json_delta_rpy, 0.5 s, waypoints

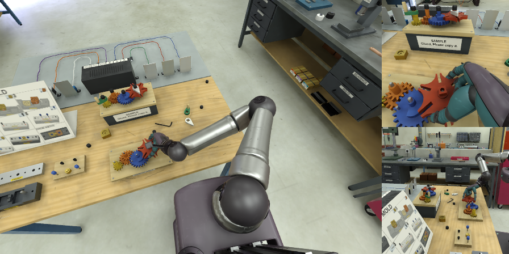R 405 275 77, 3 59 -81, 100 -3 1, 54, tips 15 0 125, 15 93 126, 6 45 63, -11 43 56, -22 42 50. Base. Camera 11 142 837, 53 -9 -85, -17 -99 0

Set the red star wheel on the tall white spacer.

{"arm": {"position": {"x": -0.2, "y": -0.6, "z": -14.4}, "rotation": {"roll": 0.1, "pitch": 0.0, "yaw": -0.1}, "grip": 0.41, "thumb": {"thumb_x": 0.3, "thumb_y": 14.0, "thumb_z": 1.1}, "index": {"index_x": 0.5, "index_y": -13.4, "index_z": 1.1}, "middle": {"middle_x": 0.0, "middle_y": 0.0, "middle_z": -0.1}, "ring": {"ring_x": 0.2, "ring_y": -0.2, "ring_z": 0.2}, "little": {"little_x": 0.5, "little_y": 0.0, "little_z": -0.1}}}
